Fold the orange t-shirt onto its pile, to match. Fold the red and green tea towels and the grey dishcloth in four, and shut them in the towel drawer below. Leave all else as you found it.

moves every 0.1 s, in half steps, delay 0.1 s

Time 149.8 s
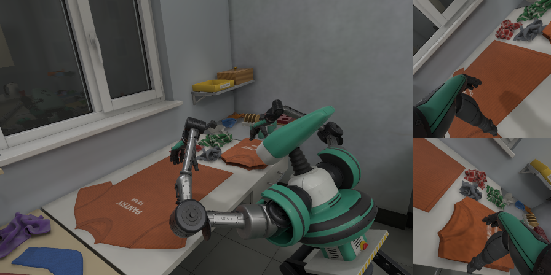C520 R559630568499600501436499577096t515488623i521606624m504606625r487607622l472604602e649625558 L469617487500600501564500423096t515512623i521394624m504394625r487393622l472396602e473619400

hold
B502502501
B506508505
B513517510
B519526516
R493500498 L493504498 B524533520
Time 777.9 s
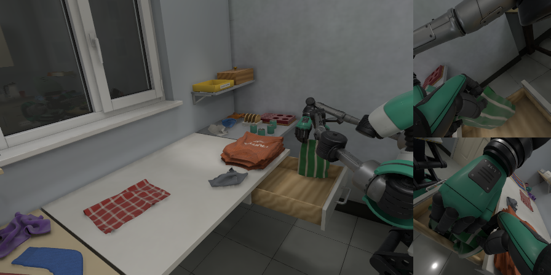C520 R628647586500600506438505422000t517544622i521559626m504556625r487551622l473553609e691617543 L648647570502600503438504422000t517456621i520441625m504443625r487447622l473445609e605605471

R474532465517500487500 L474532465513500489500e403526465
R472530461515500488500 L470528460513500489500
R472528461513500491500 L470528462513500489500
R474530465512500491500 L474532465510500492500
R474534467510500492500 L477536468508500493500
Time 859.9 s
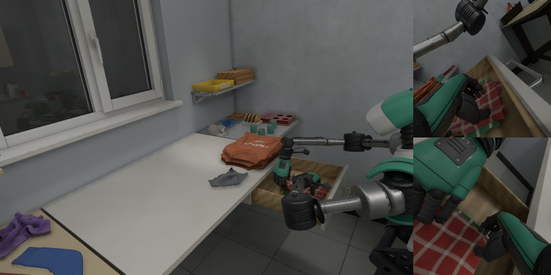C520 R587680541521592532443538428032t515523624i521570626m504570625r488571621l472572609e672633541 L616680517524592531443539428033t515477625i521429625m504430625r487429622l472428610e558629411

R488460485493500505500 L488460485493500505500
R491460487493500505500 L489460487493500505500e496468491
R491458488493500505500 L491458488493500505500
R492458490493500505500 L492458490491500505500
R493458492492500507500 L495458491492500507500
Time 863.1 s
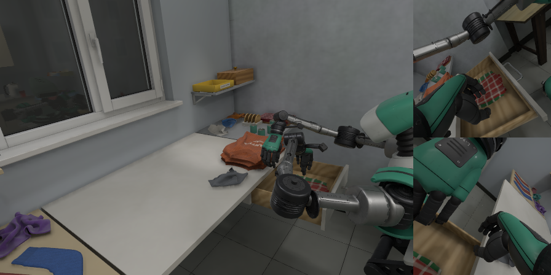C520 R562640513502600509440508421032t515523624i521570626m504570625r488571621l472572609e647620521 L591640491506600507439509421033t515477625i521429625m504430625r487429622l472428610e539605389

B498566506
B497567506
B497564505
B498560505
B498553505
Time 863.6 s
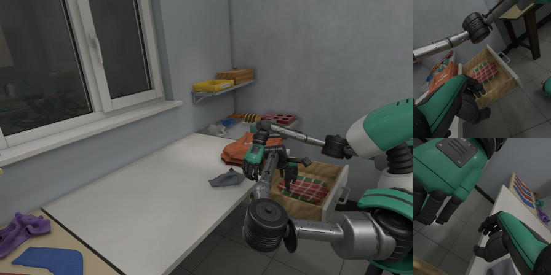C520 R536640486503600509441509420032t515523624i521570626m504570625r488571621l472572609e622620497 L566640464506600507441509420033t515477625i521429625m504430625r487429622l472428610e516605363

B498546504
B499536503
L505498502501500502500 B500526502
B500514502
hold
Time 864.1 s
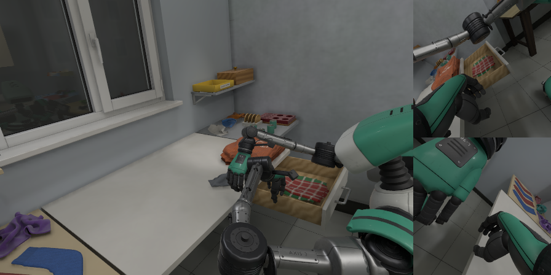C520 R521640471503600509442509419032t515523624i521570626m504570625r488571621l472572609e609620484 L552640449505600508442509419033t515477625i521429625m504430625r487429622l472428610e505605349

B503501500
B506500499
B510501499
B513501499
B517502499
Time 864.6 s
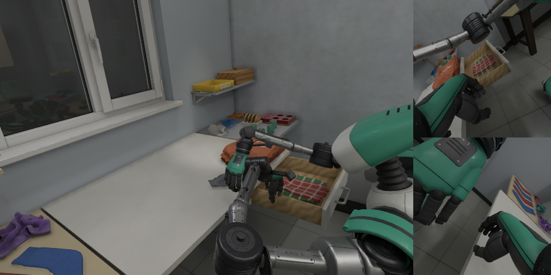C520 R519640473502600509442509419032t515523624i521570626m504570625r488571621l472572609e606620487 L550640451505600507442509419033t515477625i521429625m504430625r487429622l472428610e502605352

B520502499
B523502498
B525502498
B528503498
B531503498
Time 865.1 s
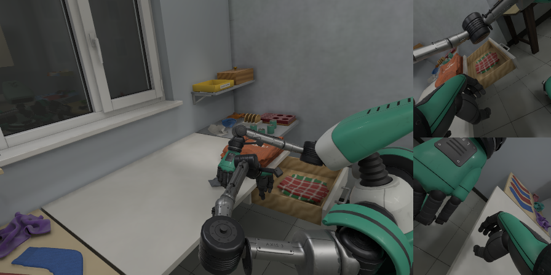C520 R511640480502600509442509419032t515523624i521570626m504570625r488571621l472572609e598620494 L541640459505600507441509420033t515477625i521429625m504430625r487429622l472428610e493605360

B533503498
B534504498
B535504498
B537504498
B538504498
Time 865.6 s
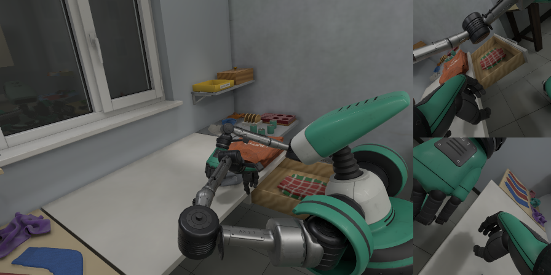C520 R498640492502600509441509420032t515523624i521570626m504570625r488571621l472572609e585620506 L528640470505600507441509420033t515477625i521429625m504430625r487429622l472428610e479605372

B538504497
B538504497
B538504497
B538504498
B537504498
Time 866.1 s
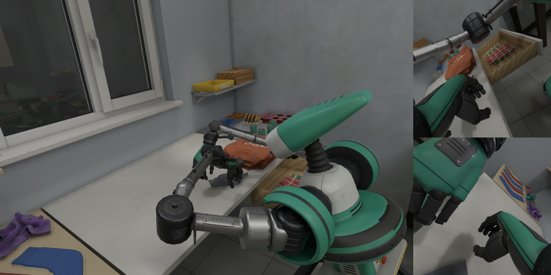C520 R484640506502600509440509420032t515523624i521570626m504570625r488571621l472572609e570620519 L514640484505600507440509421033t515477625i521429625m504430625r487429622l472428610e463605386

B536504498
B534503498
B532503498
B530503498
B528503498
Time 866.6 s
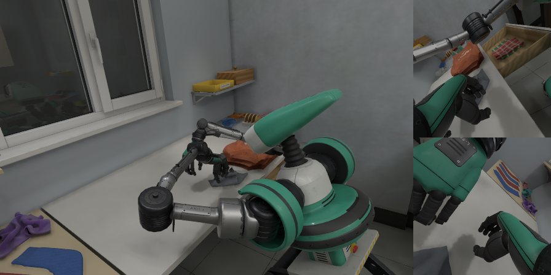C520 R471640518503600509440509421032t515523624i521570626m504570625r488571621l472572609e558620530 L501640496505600507439509421033t515477625i521429625m504430625r487429622l472428610e450605398

B525503498
B522502498
B519502499
B516502499
B513502499
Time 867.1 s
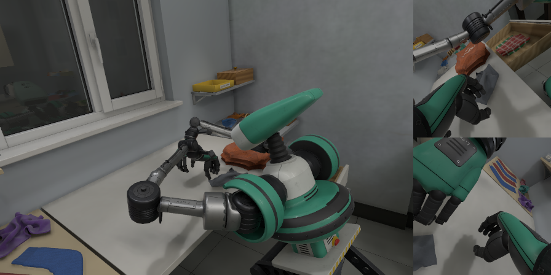C520 R463640527503600509439509421032t515523624i521570626m504570625r488571621l472572609e550620537 L492640504505600507439509421033t515477625i521429625m504430625r487429622l472428610e441605406

B510501499
B506500500
hold
hold
hold
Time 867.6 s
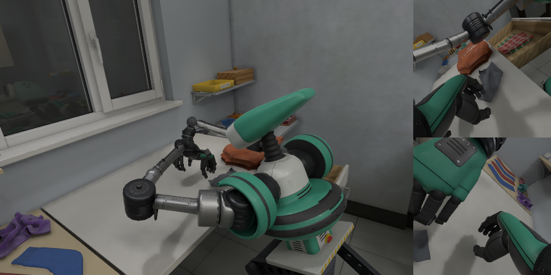C520 R460640529503600509439509421032t515523624i521570626m504570625r488571621l472572609e548620539 L490640507505600507439509421033t515477625i521429625m504430625r487429622l472428610e439605408

hold
hold
hold
hold
R505496507498504501500 L500498500500496500500
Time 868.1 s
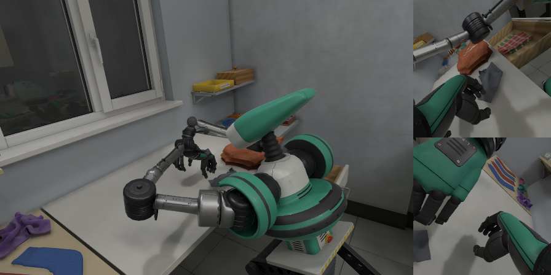C520 R460640529503600509439509421032t515523624i521570626m504570625r488571621l472572609e548620539 L490640507505600507439509421033t515477625i521429625m504430625r487429622l472428610e439605408

R508496516498508501500i500501500l500501500 L499500503500492500500m500499500l500499500
R515492528496514501500 L498500507498488501500
R521490537494518502500t500499500m500501500 L499500509498484501500t500501500i500499500r500499500l500498500
R526486546493522503500 L498500511499480503500
R531486548493526503500r500501500 L498502516497476503500m500499500r500499500
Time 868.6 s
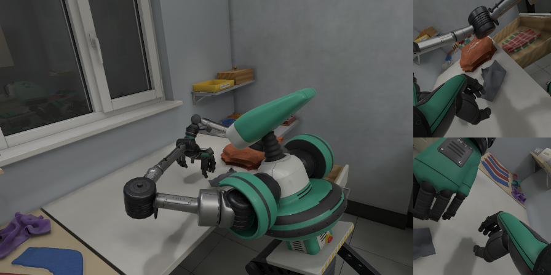C520 R464638537502600505429505430033t515523624i521571626m504571625r488571621l472573609e554621543 L489640508504600507449508415034t515477625i521429625m504429625r487428622l472426610e440603409

R535484547493528503500 L498504518496474501500t500501500i500499500r500499500
R537486546494528502500i500501500m500501500l500501500 L497504520498474501500t500501500m500499500r500499500l500499500
R540484542497526503500 L499504520498474501500
R543482539497526503500t500499500r500501500l500501500 L498504522499472503500t500501500i500499500m500499500r500499500e508478521
R547482538497528503500e559500520 L500508528499470503500e510472526
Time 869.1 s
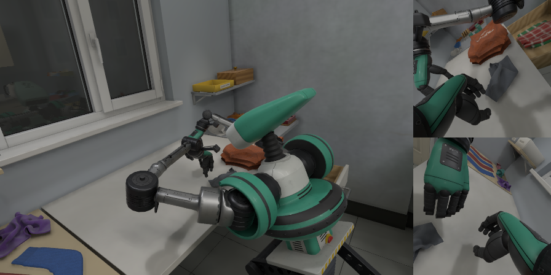C520 R474634548499600500414499449035t515522624i521572626m504572625r488572621l472574609e567624549 L488642514502600504470505405036t515478624i521428625m504428625r487427622l472425610e441599413

R547482538497528503500i500501500m500501500l500501500 L501510532498468501500t500501500i500499500r500499500l500499500
R546480536499526503500 L505512535498466501500
R546482536499526503500t500499500r500501500l500501500 L505516535498466501500t500501500i500499500m500499500r500499500
R544480537499528503500 L504516537498466501500
R545480538500530504500t500499500l500501500 L504518537498468501500t500502500l500499499
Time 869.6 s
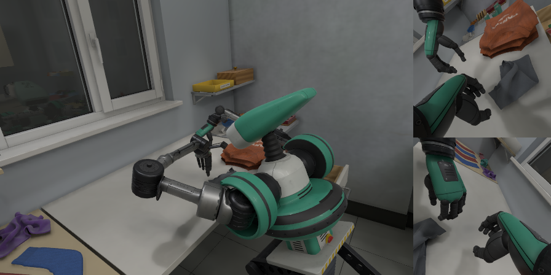C520 R485629558496600499404496472037t515521624i521573626m504573625r488573622l473575609e581624553 L489645522501600502499502400038t515479624i521426625m504426625r487426622l472424610e444594423

R546482536500528504500 L505518535499470503500e518486542
R547482533500528504500t500499500i500501500m500501500l500501500 L505518530501474502500l500499500e520488541
R548482531500530504500 L503518529500476500500e519492538
R551480526500532506500t500499500r500501500 L503516529502478499500
R555484520500532506500 L503520525500478500500
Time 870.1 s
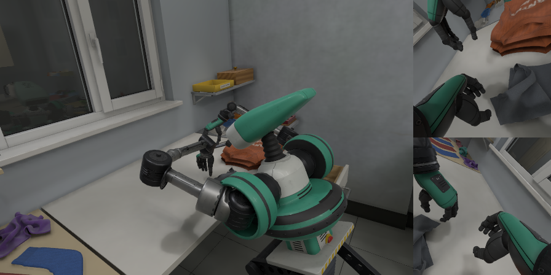C520 R497625567491600500400491498038t515520624i521574626m504574625r488574622l473576609e595624553 L489650531500600501523501403040t514481624i521426625m504426625r487425622l472423609e449592434

R556484517500530506500m500501500l500501500e570492492 L504522522501480502500
R548486514500528506500 L503524518501484502500
R538488509500524504500 L501524515501488502500
R524492506501516502500 L501524508500492500500
R515492505500510500500 L500520504
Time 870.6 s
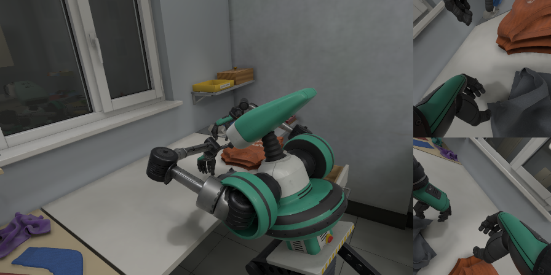C520 R508622570486599503403486521039t515520624i521574626m504575625r488575622l473577609e609622552 L490657535499600501536502407040t514481624i521426625m504426625r487425622l472423609e452593441

R507496502 L500512500500498500500
hold
hold
hold
L500500500
L503502501
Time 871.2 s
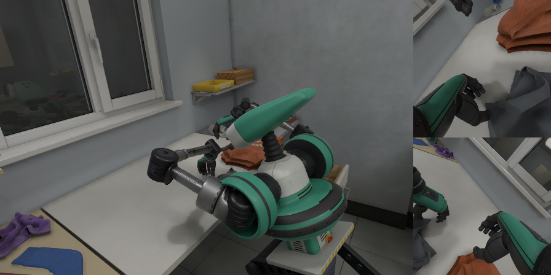C520 R509621571486599503404486523039t515520624i521574626m504575625r488575622l473577609e610622551 L490658536499600501537501407040t514481624i521426625m504426625r487425622l472423609e452594441

L506506500
L506506500
L506506500
L504506500
L502506499
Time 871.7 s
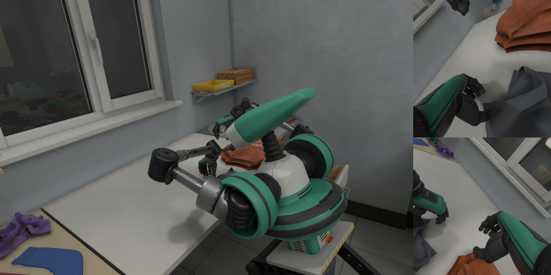C520 R509621571486599503404486523039t515520624i521574626m504575625r488575622l473577609e609622551 L491660536499600501536501407040t514481624i521426625m504426625r487425622l472423609e453595442

L500506500
L500506500
L500506500
L500506500
L500508500
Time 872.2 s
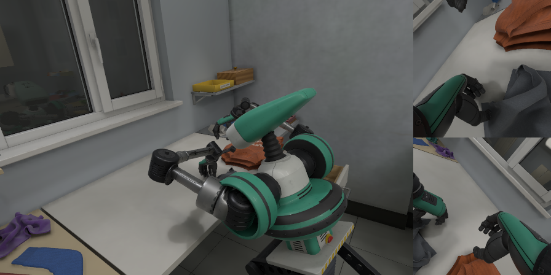C520 R509621571486599503404486523039t515520624i521574626m504575625r488575622l473577609e609622551 L491662536499600501537501407040t514481624i521426625m504426625r487425622l472423609e453596443

L500508500
L502506499
L501506497
L499508498t501499500
hold
L500506500
